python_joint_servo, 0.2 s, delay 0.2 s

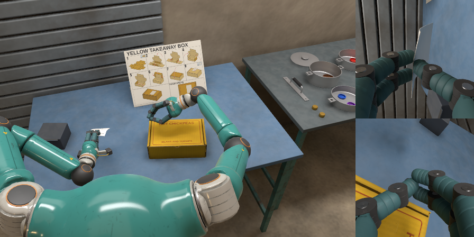R joints 66 39 -30 67 107 -72 -10, 596 -62 170, 4 86 -50, 83 25 49, 0, tips 0 -4 145, 12 5 146, -12 4 146. L joints 98 57 -114 142 -9 -103 124, 480 161 194, 98 0 -22, -22 0 -98, 0, tips 0 6 145, 12 -7 147, -12 -8 146. Torso joints 460. Base. Camera -353 -139 1029, 73 -3 -68, -7 -100 -3
right.servo_j([1.147, 0.677, -0.524, 1.168, 1.874, -1.261, -0.178])
right.gripper.move(0.000)
right.move_thumb(0.000, -0.004, 0.145)
right.move_index(0.012, 0.005, 0.146)
right.move_middle(-0.012, 0.004, 0.146)
left.servo_j([1.704, 0.987, -1.993, 2.473, -0.165, -1.798, 2.160])
left.gripper.move(0.000)
left.move_thumb(0.000, 0.006, 0.145)
left.move_index(0.012, -0.007, 0.147)
left.move_middle(-0.012, -0.008, 0.146)
torso.move(0.460)
base.move(0.000, 0.000, 0.000)

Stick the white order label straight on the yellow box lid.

right.servo_j([1.147, 0.677, -0.523, 1.168, 1.874, -1.262, -0.179])
right.move_thumb(0.000, -0.002, 0.144)
right.move_index(0.012, 0.004, 0.146)
right.move_middle(-0.012, 0.003, 0.146)
left.move_thumb(0.000, -0.002, 0.142)
left.move_index(0.012, 0.000, 0.144)
left.move_middle(-0.012, -0.002, 0.144)
base.move(0.000, -0.069, -0.012)
